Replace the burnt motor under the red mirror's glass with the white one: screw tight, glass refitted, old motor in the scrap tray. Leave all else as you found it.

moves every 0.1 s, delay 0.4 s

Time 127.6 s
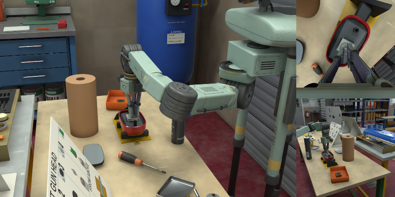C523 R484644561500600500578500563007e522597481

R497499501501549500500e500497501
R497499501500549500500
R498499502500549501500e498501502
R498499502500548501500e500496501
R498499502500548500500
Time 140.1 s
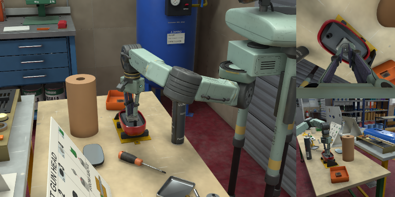C523 R484645564500600500418500557015e525585483

hold
hold
R500501500
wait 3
R500500500500500500491
hold
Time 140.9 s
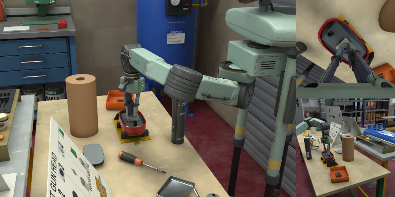C523 R484645564500600500414500551015e525584483

R500501499
hold
hold
hold
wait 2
R500500500500504500500
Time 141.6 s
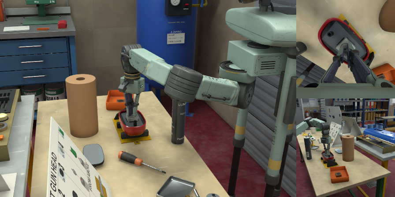C523 R484645564500600500414500551008e525584483

R500500499500511500500
R501500499500523500500
R501500498500536500500
R501500498500545500500
R501500498500548500500e494520497
R500500497500549500500
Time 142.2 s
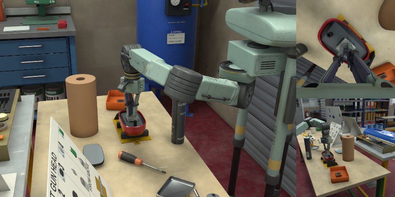C523 R484645564500600500418500557007e525585483

R500500497500549500500
R500500497500548500500
R499500497500548500500
R499500498500547500500e500505498
R499500498500547501500e501499499
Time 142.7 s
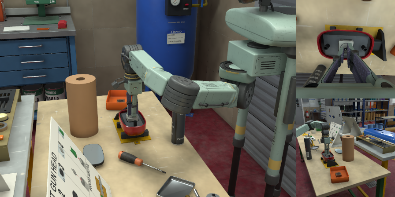C523 R484645563500600500479500598007e523593481

R498500498500548501500
R498500498500549500500e500501500
R498500498500549500500e501496500
R498500499500548500500
R497500499500548500500
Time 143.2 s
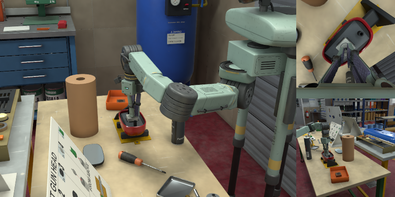C523 R484645562500600500552500586007e522598481

R497500500500548500500e500497501
R498500500500548501500
R498500500500547501500
R498500501500548500500e498498502
R498500501499549500500e500491502
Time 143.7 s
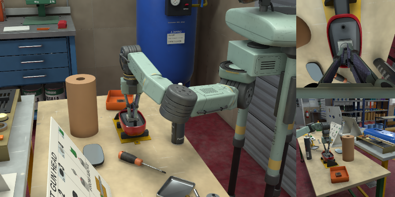C523 R483645561500600500600500508007e522600481

R498500501500548500500
R498500502500548500500
R499500502500548500500e498497502
R499500502500549501500e500494501
R500500502500549501500
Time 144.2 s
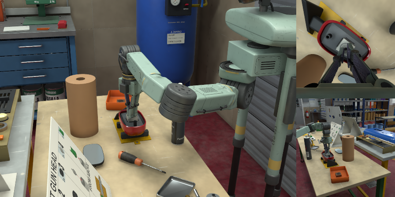C523 R482645561500600500572500430007e521598481

R500500502500548500500e500496501
R500500502500549500500e500494501
R501500502500548500500
R501500501500538500500
R500500500500520500500
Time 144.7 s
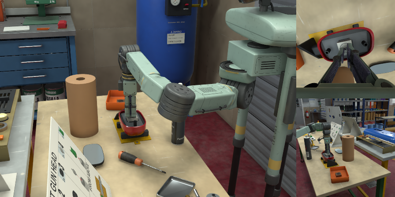C523 R482645563500600500495500400007e520599482

R500500500
hold
hold
R500500499500493500508
R500499499500485500500
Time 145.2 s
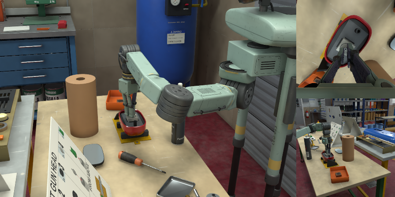C523 R482645563500600500432500426007e519600483

R500499498500476500500
R500500499500469500500
R499500498500458500500
R499500498500450500500
R500500498500447500500
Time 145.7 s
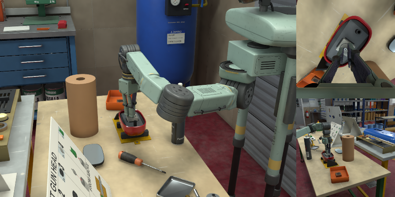C523 R482645563500600500440500420014e520599483

R501500498500446500500
R501500498500445500500
R501500498500445500500e510477501
R501500498500445500500e506487500
R502499499500445500500e503496499
